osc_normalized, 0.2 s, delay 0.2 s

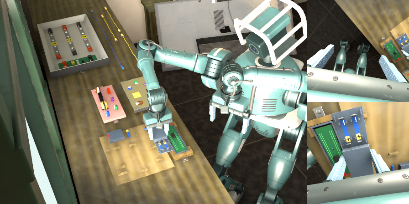R 401 -298 70, 1 -1 -100, 81 -59 1, 57. L 416 19 301, 0 0 -100, 0 -100 0, 110. Base. Camera 1337 416 1241, -60 -47 -64, -57 82 -6

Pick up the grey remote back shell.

[-0.103, 0.060, -0.035, 0.000, 0.000, 0.000, 0.21, 0.000, 0.000, 0.000, 0.000, 0.000, 0.000, -1.00, 0.000, 0.000, 0.000]
